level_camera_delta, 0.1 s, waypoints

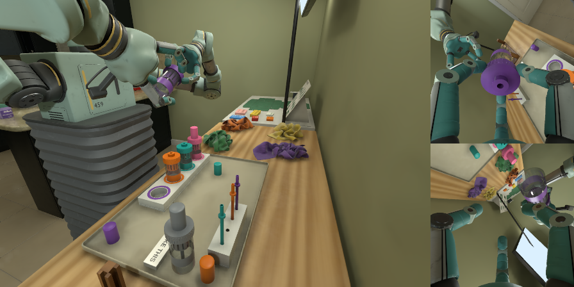R -108 47 463, 32 49 81, -16 -82 55, 70, tips 0 -43 147, 37 21 146, -37 22 147. L -125 43 631, -34 41 -85, -71 47 51, 53, tips 0 32 146, 33 -16 146, -28 -19 145. Base. Camera 431, -1 39 92, 100 2 0

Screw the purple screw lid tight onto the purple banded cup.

R532557464469500512501t500500499i500500501m499500500 L485555476534492500486t499481493i467516484m527515488 B500500500
